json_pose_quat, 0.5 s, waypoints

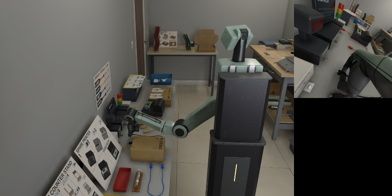R 328 637 38, -6 14 -99, 98 -16 -9, 1, tips 22 40 128, 25 67 131, 8 53 77, -14 50 69. Base. Camera -1290 318 1059, 91 11 -40, 10 -99 -3
{"arm": {"position": [0.328, 0.637, 0.038], "rotation": [0.075, -0.761, -0.644, -0.023], "gripper": 0.001, "thumb": [0.022, 0.040, 0.128], "index": [0.025, 0.067, 0.131], "middle": [0.008, 0.053, 0.077], "ring": [-0.014, 0.050, 0.069]}, "base": [0.000, 0.000, 0.000]}

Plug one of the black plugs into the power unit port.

{"arm": {"position": [0.272, 0.629, 0.081], "rotation": [0.174, -0.760, -0.621, 0.086], "gripper": 0.000, "thumb": [0.025, 0.061, 0.117], "index": [0.029, 0.047, 0.117], "middle": [0.008, 0.054, 0.075], "ring": [-0.014, 0.051, 0.067]}, "base": [0.000, 0.000, 0.001]}
